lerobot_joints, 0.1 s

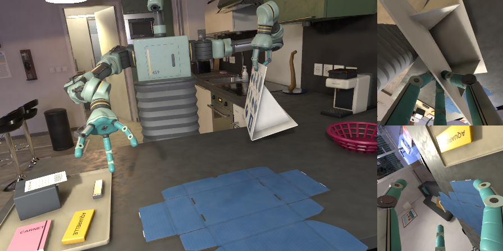R joints 71 25 -66 65 -149 57 73, 795 -168 177, 76 19 -62, -51 77 -39, 142, tips 0 -80 147, 69 40 146, -69 40 147. L joints 85 91 -56 121 -120 143 59, 278 427 310, -4 -18 -98, 21 96 -18, 0, tips 0 10 146, 5 -3 146, -5 -3 145. Torso joints 480. Base. Camera 1479 13 451, -95 6 -30, 9 99 -9
{"right_j1.pos": 71.2, "right_j2.pos": 25.4, "right_j3.pos": -66.0, "right_j4.pos": 65.0, "right_j5.pos": -149.1, "right_j6.pos": 57.1, "right_j7.pos": 73.0, "right_grip.pos": 100, "right_thumb_x.pos": 0.0, "right_thumb_y.pos": -80.1, "right_thumb_z.pos": 146.8, "right_index_x.pos": 69.1, "right_index_y.pos": 39.8, "right_index_z.pos": 146.4, "right_middle_x.pos": -69.1, "right_middle_y.pos": 40.3, "right_middle_z.pos": 147.0, "left_j1.pos": 85.0, "left_j2.pos": 91.1, "left_j3.pos": -55.7, "left_j4.pos": 121.4, "left_j5.pos": -119.6, "left_j6.pos": 143.1, "left_j7.pos": 59.1, "left_grip.pos": 0, "left_thumb_x.pos": 0.0, "left_thumb_y.pos": 10.0, "left_thumb_z.pos": 145.5, "left_index_x.pos": 4.8, "left_index_y.pos": -3.1, "left_index_z.pos": 145.8, "left_middle_x.pos": -5.1, "left_middle_y.pos": -3.1, "left_middle_z.pos": 145.5, "t1.pos": 480.2, "forward.pos": 0.0, "left.pos": 0.0, "turn_left.pos": 0.0}

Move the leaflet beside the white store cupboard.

{"right_j1.pos": 70.1, "right_j2.pos": 21.9, "right_j3.pos": -66.4, "right_j4.pos": 65.4, "right_j5.pos": -154.3, "right_j6.pos": 57.2, "right_j7.pos": 77.4, "right_grip.pos": 100, "right_thumb_x.pos": 0.0, "right_thumb_y.pos": -80.0, "right_thumb_z.pos": 146.8, "right_index_x.pos": 69.0, "right_index_y.pos": 39.6, "right_index_z.pos": 146.5, "right_middle_x.pos": -69.0, "right_middle_y.pos": 40.3, "right_middle_z.pos": 147.1, "left_j1.pos": 83.5, "left_j2.pos": 100.4, "left_j3.pos": -56.4, "left_j4.pos": 118.0, "left_j5.pos": -120.9, "left_j6.pos": 142.4, "left_j7.pos": 53.3, "left_grip.pos": 17, "left_thumb_x.pos": 0.0, "left_thumb_y.pos": -11.1, "left_thumb_z.pos": 132.3, "left_index_x.pos": -21.5, "left_index_y.pos": 12.7, "left_index_z.pos": 122.5, "left_middle_x.pos": 20.9, "left_middle_y.pos": 11.7, "left_middle_z.pos": 123.1, "t1.pos": 480.2, "forward.pos": 0.0, "left.pos": 0.0, "turn_left.pos": 0.0}
